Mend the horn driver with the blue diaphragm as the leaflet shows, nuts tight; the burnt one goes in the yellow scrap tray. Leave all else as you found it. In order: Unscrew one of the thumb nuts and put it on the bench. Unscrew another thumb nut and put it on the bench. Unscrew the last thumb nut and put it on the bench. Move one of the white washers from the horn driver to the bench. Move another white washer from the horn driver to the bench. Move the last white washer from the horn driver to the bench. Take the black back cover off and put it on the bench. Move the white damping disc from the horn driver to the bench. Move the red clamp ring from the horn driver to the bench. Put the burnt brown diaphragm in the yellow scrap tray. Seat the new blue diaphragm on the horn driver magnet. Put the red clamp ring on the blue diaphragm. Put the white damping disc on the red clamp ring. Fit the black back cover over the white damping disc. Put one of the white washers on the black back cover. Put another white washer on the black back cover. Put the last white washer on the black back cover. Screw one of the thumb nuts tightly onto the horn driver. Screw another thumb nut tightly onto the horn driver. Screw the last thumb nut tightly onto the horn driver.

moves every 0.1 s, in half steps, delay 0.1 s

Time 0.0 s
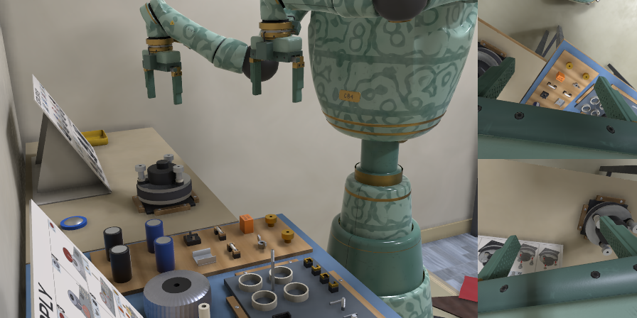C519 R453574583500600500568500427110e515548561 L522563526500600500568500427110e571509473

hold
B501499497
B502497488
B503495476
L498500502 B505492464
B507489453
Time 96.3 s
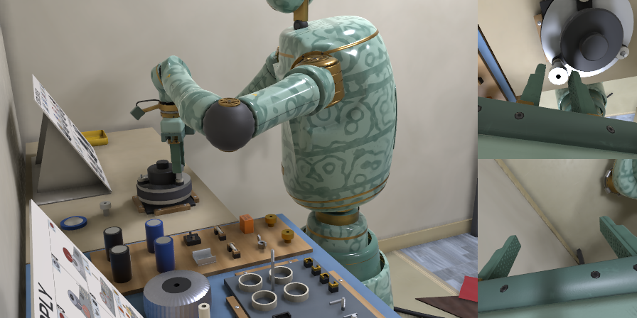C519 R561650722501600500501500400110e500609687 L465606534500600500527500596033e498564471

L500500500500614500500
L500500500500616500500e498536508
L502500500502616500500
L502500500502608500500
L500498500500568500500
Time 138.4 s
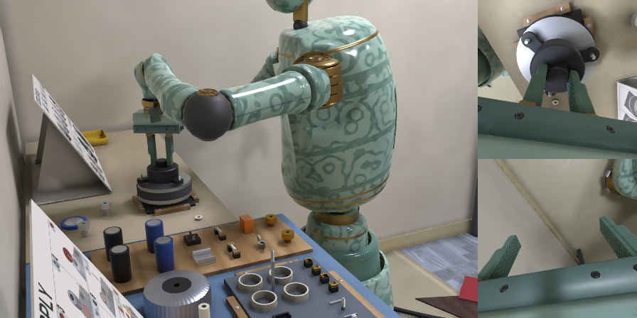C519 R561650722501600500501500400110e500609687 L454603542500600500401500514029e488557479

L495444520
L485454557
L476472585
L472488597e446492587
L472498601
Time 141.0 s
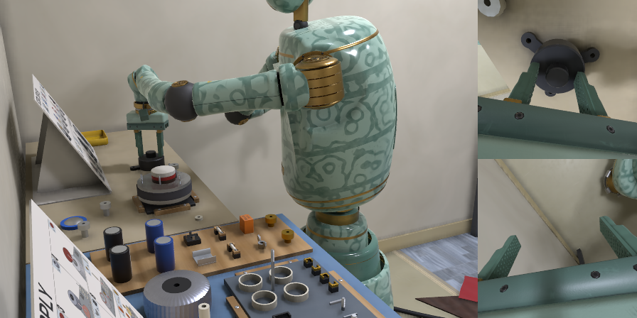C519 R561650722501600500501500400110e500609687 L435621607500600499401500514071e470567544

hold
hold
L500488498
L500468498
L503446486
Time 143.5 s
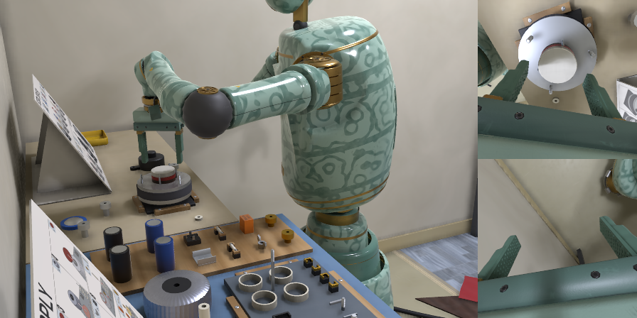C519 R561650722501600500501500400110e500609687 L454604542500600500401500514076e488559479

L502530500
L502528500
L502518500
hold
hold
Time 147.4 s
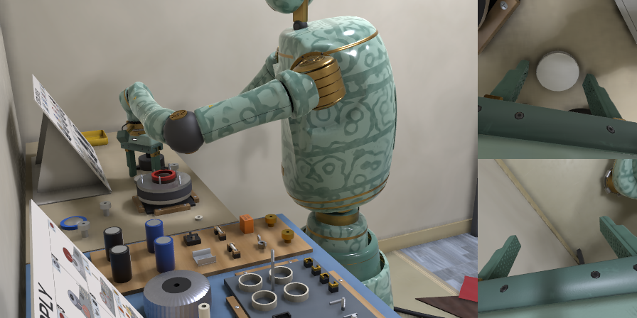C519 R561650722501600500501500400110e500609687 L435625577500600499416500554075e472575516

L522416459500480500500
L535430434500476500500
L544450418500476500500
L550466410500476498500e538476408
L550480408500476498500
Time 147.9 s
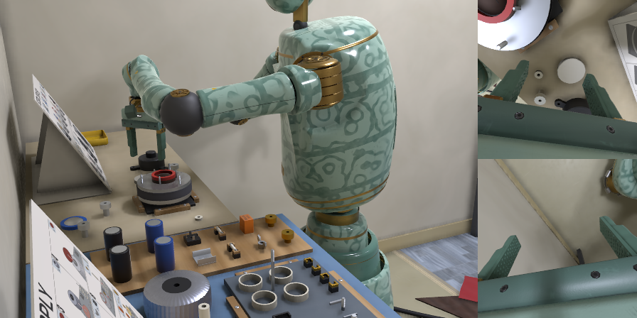C519 R561650722501600500501500400110e500609687 L442608565498600500408499539075e475563501

L546490414500476498500
L541496426500476498500
L533496440498476496500
L524498459498482498500
L511500481500490498500
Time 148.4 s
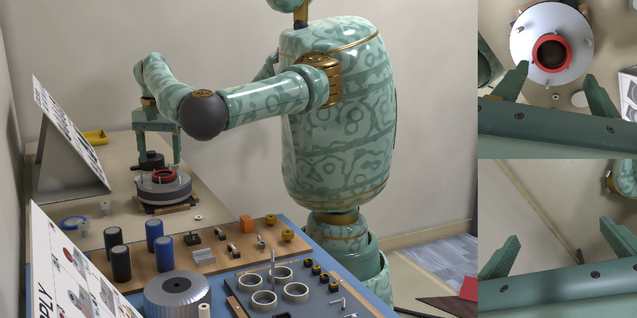C519 R561650722501600500501500400110e500609687 L453605544499600500401499516075e488560480

hold
L500500500
hold
L502504500
L500514500
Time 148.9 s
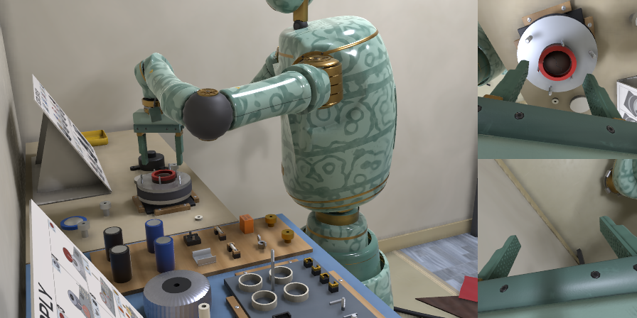C519 R561650722501600500501500400110e500609687 L454605542500600500401500514075e488560479

L500522500
L500526500
L502524500
L502520498
L500514500
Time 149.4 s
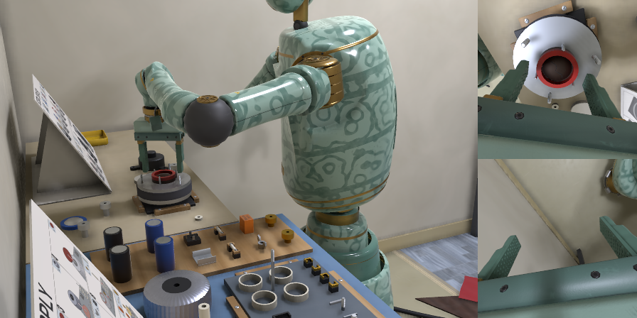C519 R561650722501600500501500400110e500609687 L454611542500600500401500514075e489564479

L500506500
hold
hold
hold
L500500500500500500478
hold
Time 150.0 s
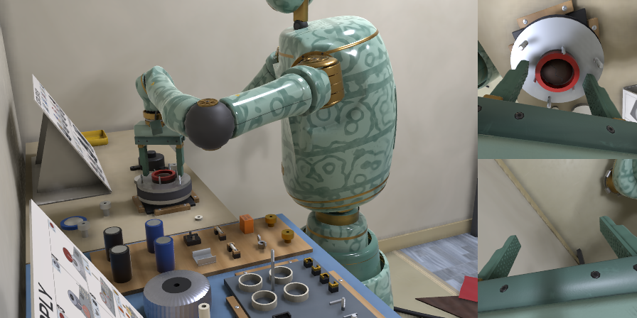C519 R561650722501600500501500400110e500609687 L454612542500600500401500514075e489564479

L502498498
hold
hold
hold
L500496500
L502472500
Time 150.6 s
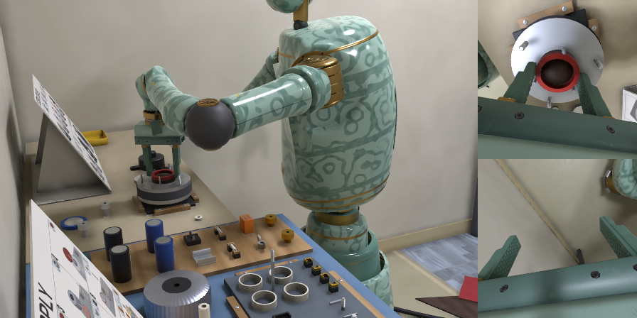C519 R561650722501600500501500400110e500609687 L454612542500600500401500514057e489564479

L498448494
L481448471
L461464444
L449484424
L444500418
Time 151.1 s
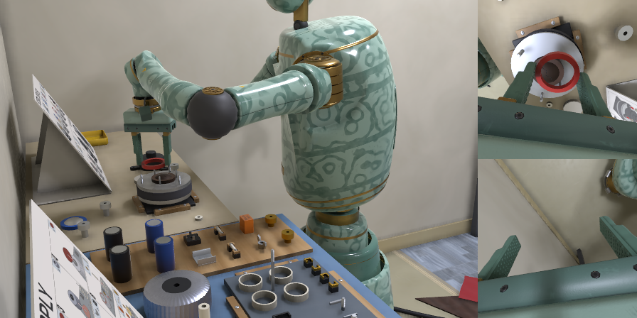C519 R561650722501600500501500400110e500609687 L447602532500600500401500514057e491559476

L444514418
L446528422
L451546430
L457564438
L468572455
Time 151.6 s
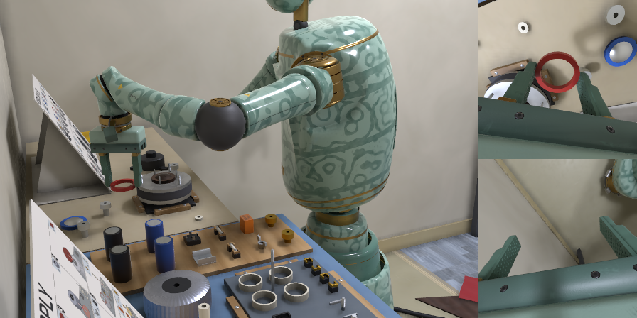C519 R561650722501600500501500400110e500609687 L434611513501600500401501514057e494565474

L481574473
L489568486
L496556494
L500540498
L502526500500500502500
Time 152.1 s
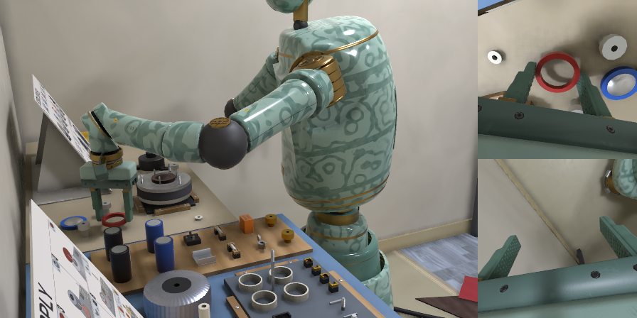C519 R561650722501600500501500400110e500609687 L431627508500600500401500514057e495573475

L500512500
L500504500
hold
hold
L500502500500500500519
hold
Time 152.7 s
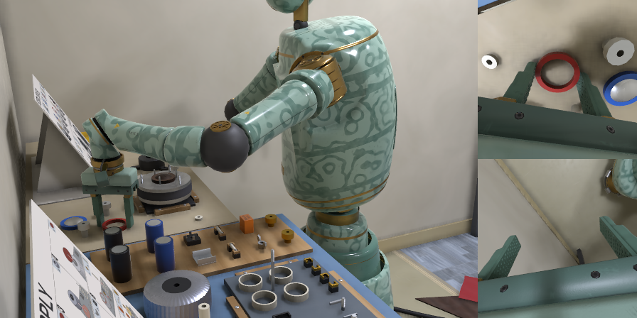C519 R561650722501600500501500400110e500609687 L431629508500600500401500514057e495574475

hold
hold
L502486500
L502466500
L506440508
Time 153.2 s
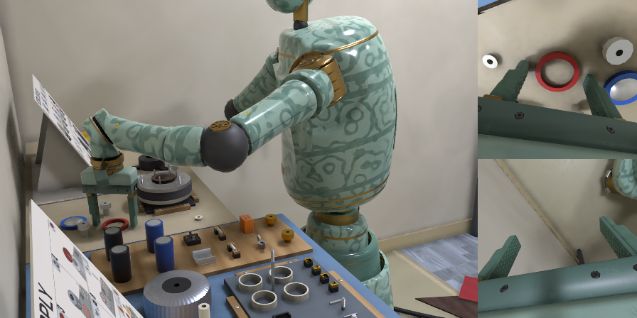C519 R561650722501600500501500400110e500609687 L431626508500600500401500514076e495573475

L515418519
L528414537
L543428560
L554450578
L560466587
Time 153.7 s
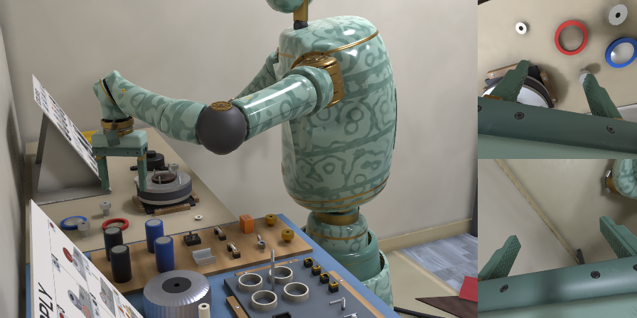C519 R561650722501600500501500400110e500609687 L439608520499600500401499513076e494563474

L562480587
L560490581500500498500
L551494570
L541496558e481498521
L528498541e485502517
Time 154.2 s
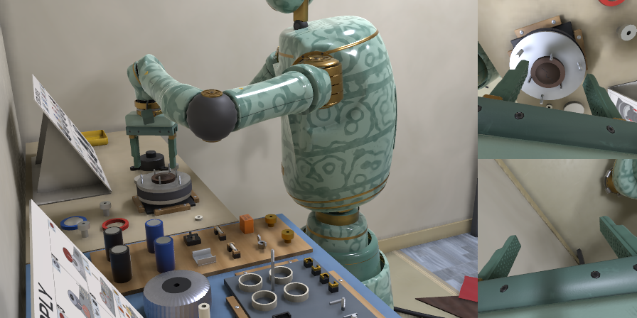C519 R561650722501600500501500400110e500609687 L452605540499600499401499513076e489560479

L515500517
hold
hold
hold
L500510500
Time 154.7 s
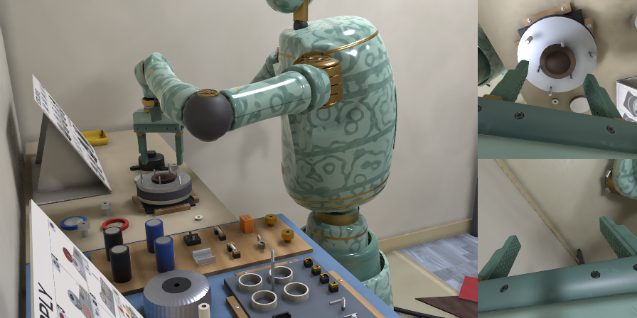C519 R561650722501600500501500400110e500609687 L454605542500600500401500513076e488560479

L500520500
L502530500
L502532500
L502530500
L500524500
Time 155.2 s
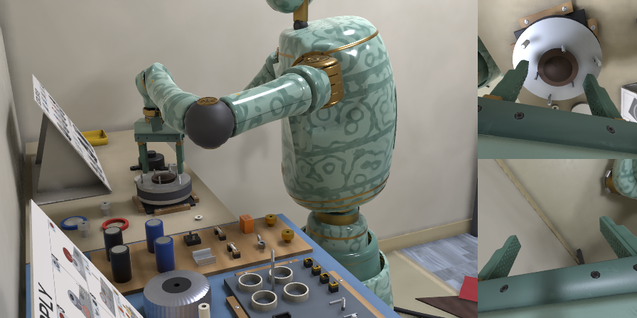C519 R561650722501600500501500400110e500609687 L454612542500600500401500514076e489565479

L500514500
hold
hold
hold
L502500500500500500478
hold
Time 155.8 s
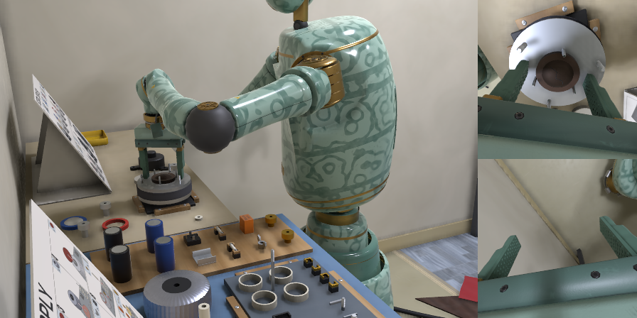C519 R561650722501600500501500400110e500609687 L454614542500600500401500514075e489566479

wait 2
L500500500
hold
L500480500
L500446500
L486432497500510500500
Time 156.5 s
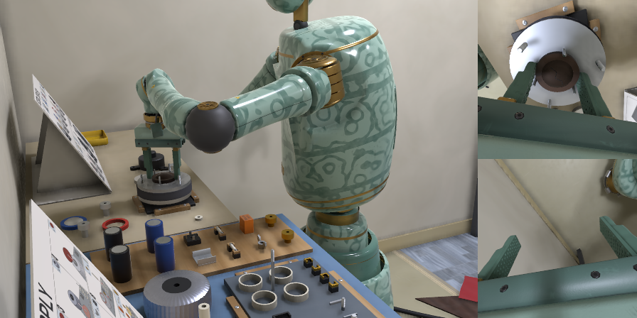C519 R561650722501600500501500400110e500609687 L454613542500600500401500514057e489565479

L460446490500530500500
L441472487500544500500
L441494487500548500500
L460504492500538502500
L482504495
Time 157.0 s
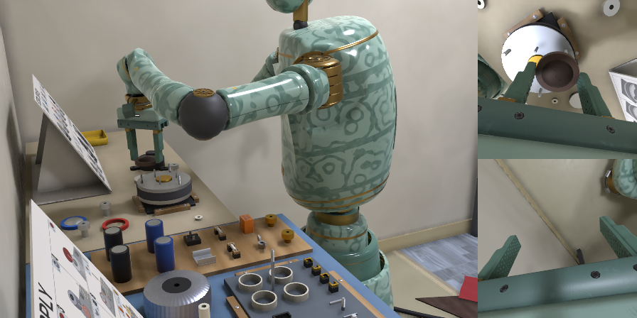C519 R561650722501600500501500400110e500609687 L443602540501600500410501543057e485561483

hold
hold
hold
B501500497
B504499491
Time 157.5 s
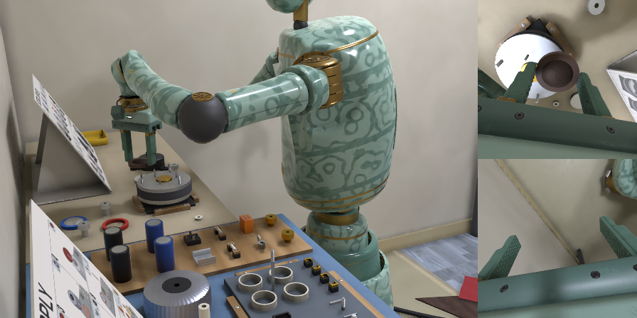C519 R562650722501600500500500400110e500609687 L441603540499600500412500547057e485562483

B507497481
B511495471
L500498502498502500500 B515493461
B518492452
B521491445
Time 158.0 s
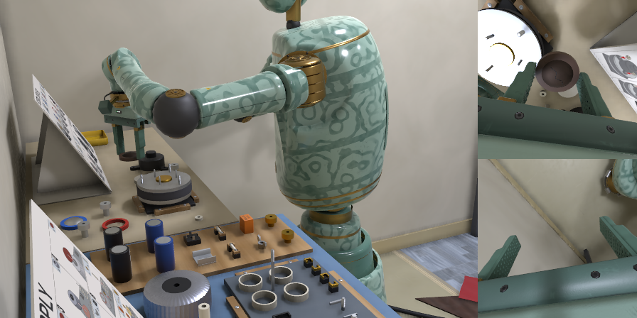C519 R571650725501600500489500401110e506609698 L430603558499600499418500558057e466562498

B524490439
B525489434
B526488430
B527488429
B528488428
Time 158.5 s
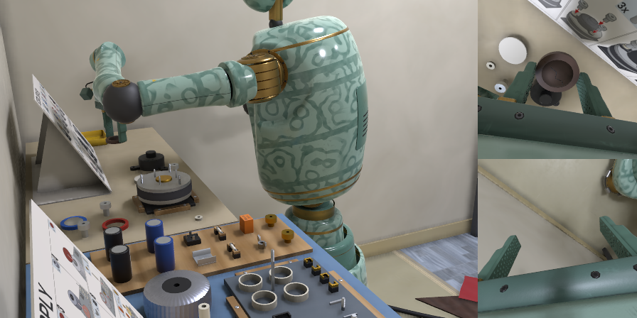C519 R590650728501600500465500406110e520609717 L413602600499600499435500576057e434562532

L500500500 B527488430
B525488433
B523489437
B521491444
B519492451
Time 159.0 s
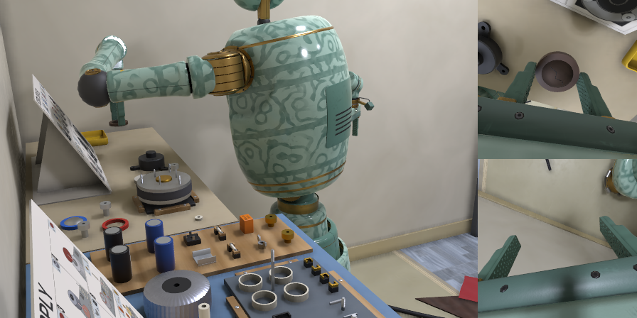C519 R609650727501600499444500417110e539609732 L407603644499600500454500589057e411562573

B516493460
B512495469
B508497479
B504499490
hold
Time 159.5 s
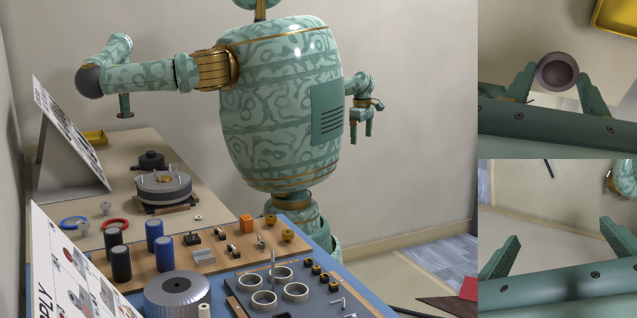C519 R617650725501600499436500423110e547609737 L407603662499600500464500593057e404562592

hold
hold
hold
L482504507
L461510516
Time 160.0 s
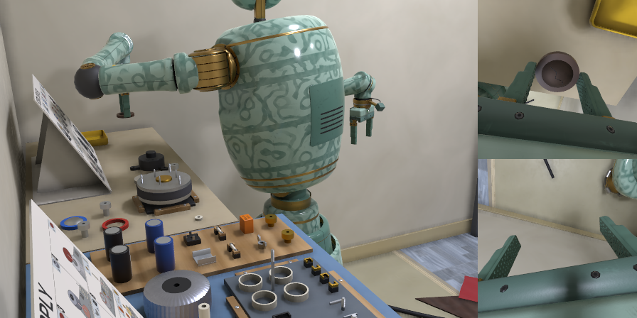C519 R617650724501600499436500423110e547609737 L406603663499600500464500593057e404562592

L437516527
L423520533500500500500
L416522536
L414522536
L419520534
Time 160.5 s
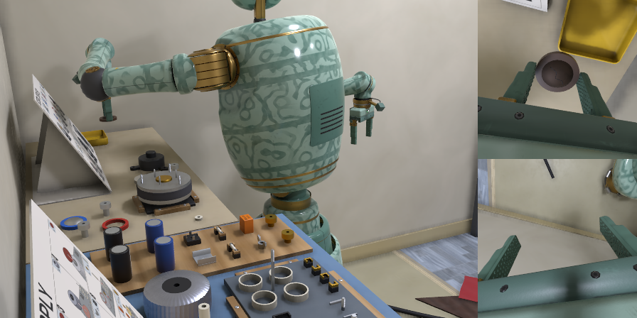C519 R617650724501600499436500423110e547609737 L386608671501600499464501593057e406566603

L429520529
L443516525
L455512518
L474504509
L492500502502500502500
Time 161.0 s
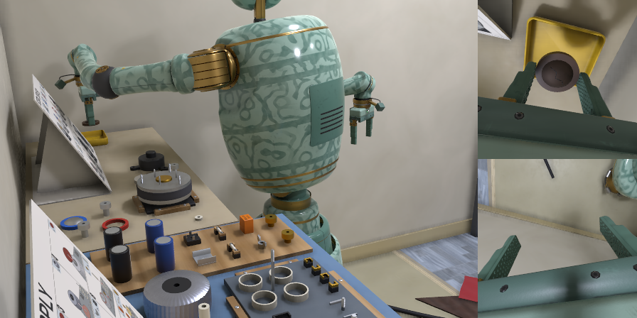C519 R617650724501600499436500423110e547609737 L373612676500600499464501593057e410567615

L500498500
hold
L500502500
L504516502
L506532504
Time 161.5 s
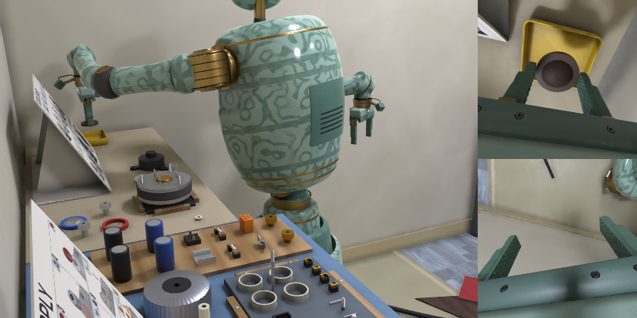C519 R617650724501600499436500423110e547609737 L373614676500600500464500593057e410568615

L504540502
L502542500
L500538500
L502536500
L502530500
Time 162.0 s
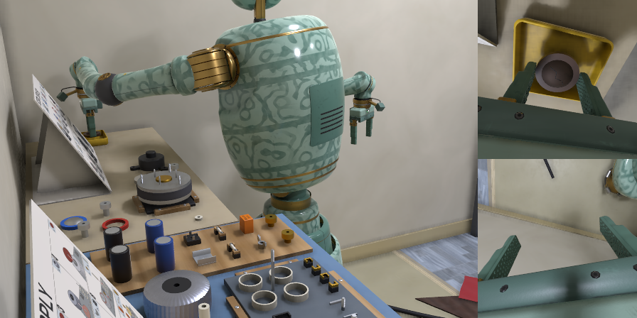C519 R617650724501600499436500423110e547609737 L373624677500600500464500593057e411573615

L500526498
L500514500
hold
hold
L502500500500500500519
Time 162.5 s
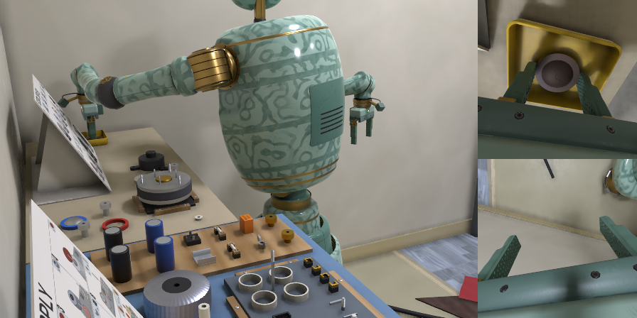C519 R617650724501600499436500423110e547609737 L373628677500600499464500593057e411575616

hold
L500500498
hold
L500488500
L500466500
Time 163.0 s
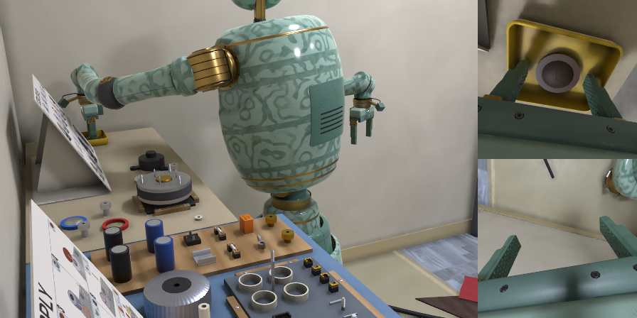C519 R617650724501600499436500423110e547609737 L373628677500600499464501593076e411575615

L514446493
L537438484
L557442473
L571450467
L578456464
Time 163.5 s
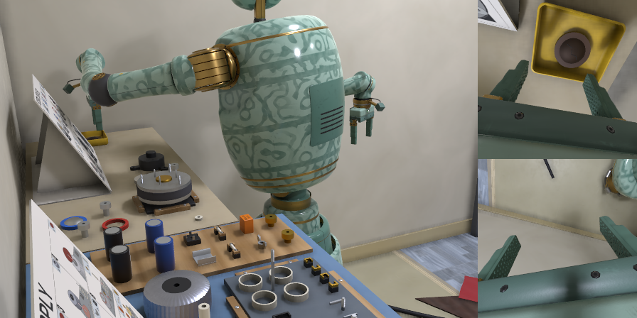C519 R617650724501600499436500423110e547609737 L384613673499600500464499593076e407570605

L578460464
L574464465
L569468469
L559474473
L549478478
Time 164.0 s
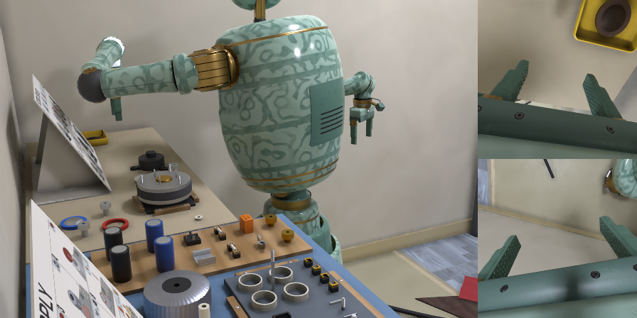C519 R617650724501600499436500423110e547609737 L402604665499600500464499593076e405564594

L533486484
hold
L504498498
hold
hold
B499500502
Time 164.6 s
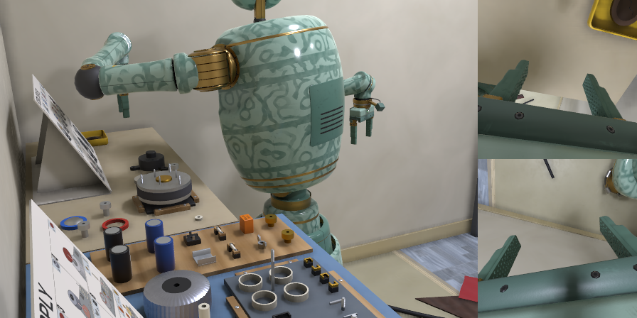C519 R617650724501600499436500423110e547609737 L406602663500600500464500593076e404562592

B496502511
B490503523
B485505536
B480506548
B476507558
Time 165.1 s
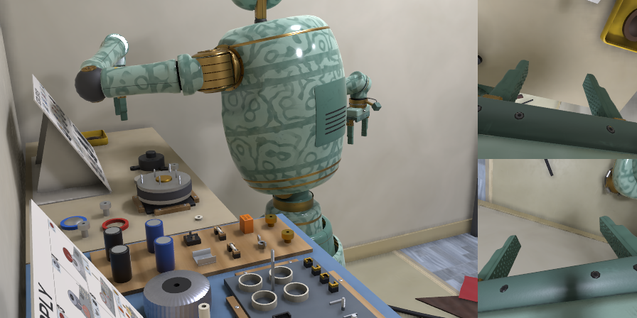C519 R611650726501600499442500418110e539609732 L406602648500600500456500590076e411562573

B473508566
B470508572
B468509576
B466509579
B467509579
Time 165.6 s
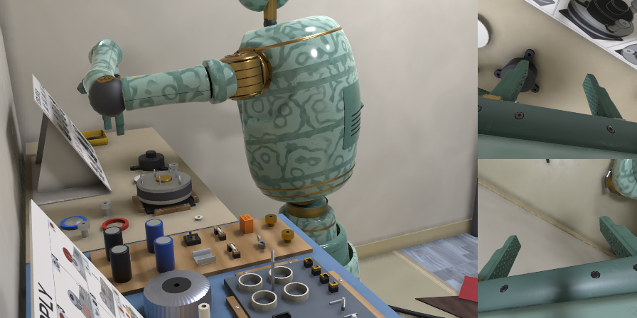C519 R591650728501600499465500406110e519609714 L412602600500600500435500576076e438562528

B468509577
B470508572
B472508566
L502498502 B476507557
B480506547
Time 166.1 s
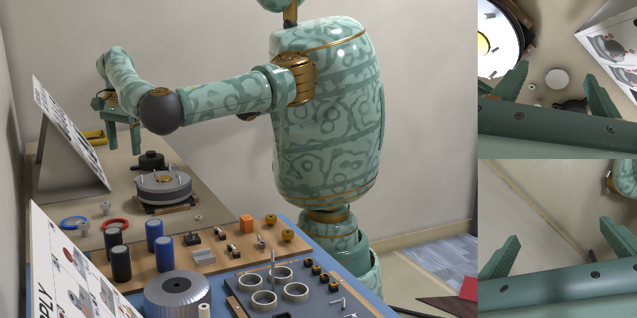C519 R571650724501600500491500400110e505609694 L432602554500600500417500556076e473562493

B485505536
B491503523
B496501511
hold
hold
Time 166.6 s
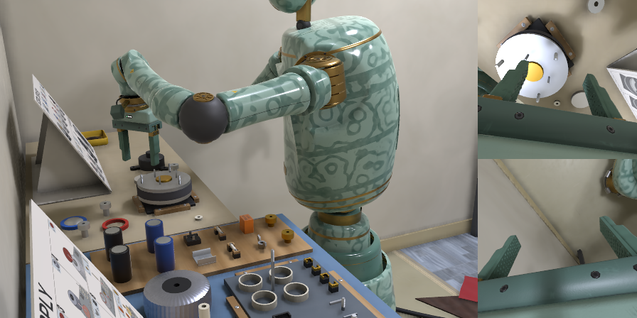C519 R564650722501600500500500400110e502609687 L442602539500600500412500548076e486562484

hold
hold
hold
L479502485500494500500
L457504470500486500500
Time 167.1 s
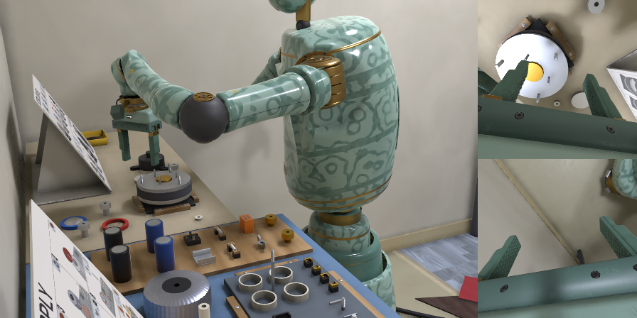C519 R564650722501600500500500400110e502609687 L441602539500600500412500548076e486562484

L436506457500484500500
L426508451500484502500
L420510448500484502500
L419514446500482502500
L421520445500482502500
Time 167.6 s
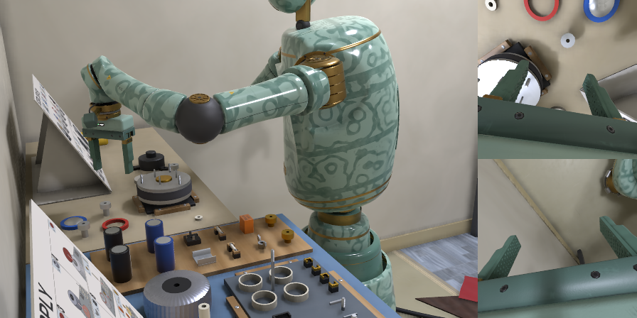C519 R564650722501600500500500400110e502609687 L423605527500600500406500534076e482564490

L426528449498484502500
L436536457498484502500
L448544466498484502500
L467546477498484502500
L483542487498484502500
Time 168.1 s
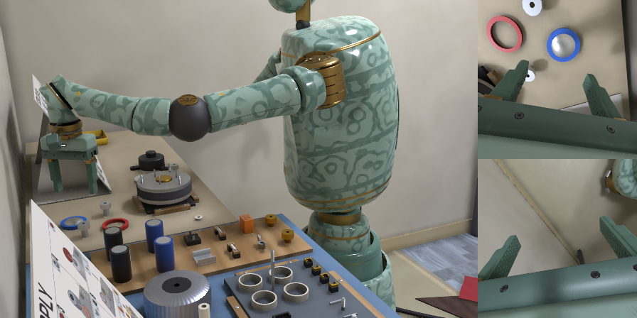C519 R564650722501600500500500400110e502609687 L407614516501600500402501520076e476567501

L494524494
L498508498500496504500
hold
hold
hold
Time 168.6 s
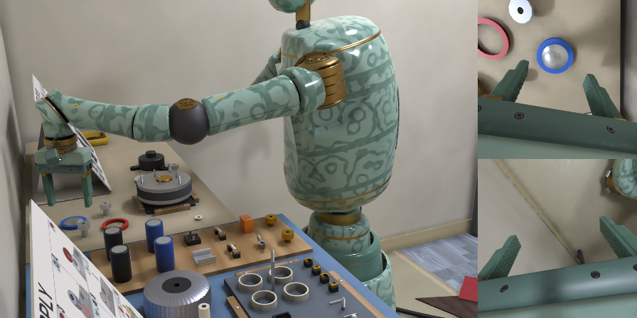C519 R564650722501600500500500400110e502609687 L405619515499600500401499514076e477568501

hold
hold
L502498498
hold
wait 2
L506520492
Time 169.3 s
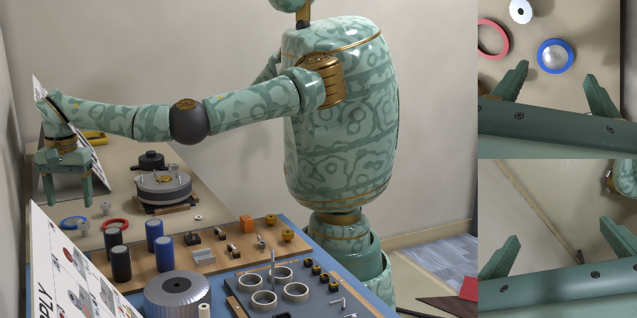C519 R564650722501600500500500400110e502609687 L405618514499600500401499514076e477568501

L509538486
L507542488
L502532496
L500524500
L502518502
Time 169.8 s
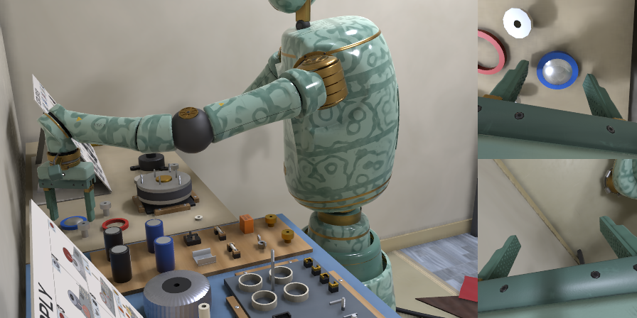C519 R564650722501600500500500400110e502609687 L407627512499600500401500514076e478573500

L502510500
hold
hold
hold
L500498502500500498478
L498498502
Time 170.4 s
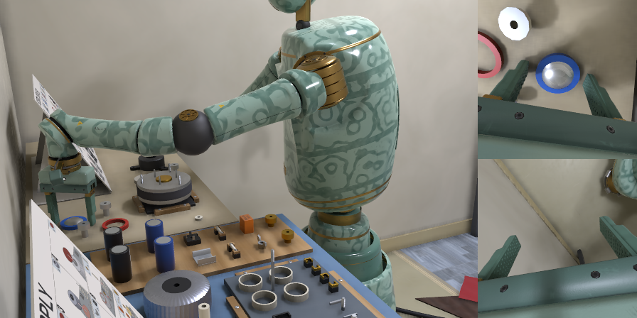C519 R564650722501600500500500400110e502609687 L407629512500600500401500514076e478574500

hold
L500496498
L502478498
L504454500
L510430506
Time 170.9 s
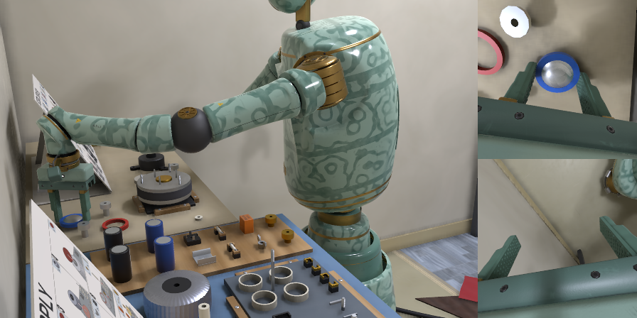C519 R564650722501600500500500400110e502609687 L407624512500600499401500514056e478572500

L523418515
L543420526
L564432537
L578454545
L586468550
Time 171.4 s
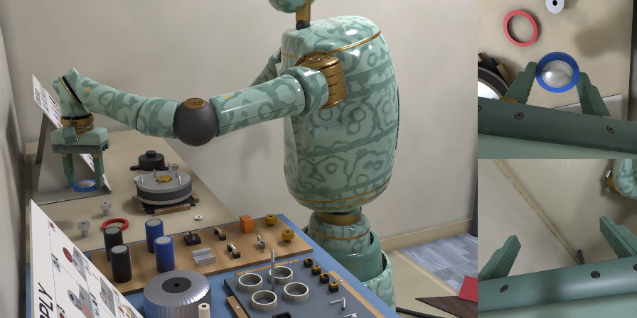C519 R564650722501600500500500400110e502609687 L419606520499600499401499514056e483565489

L590482554
L593490556
L591494556
L588494554
L584498548
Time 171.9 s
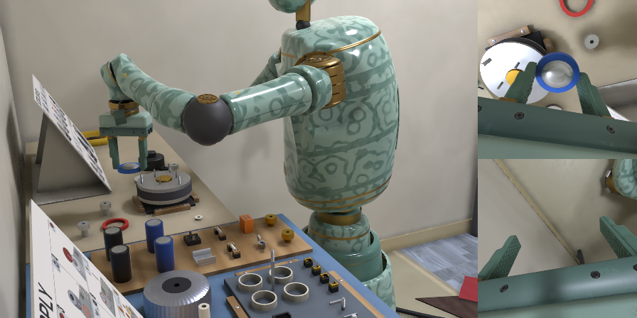C519 R564650722501600500500500400110e502609687 L441603534499600499401499514056e488562481

L574500543
L558508533
L539514522
L521512513
hold
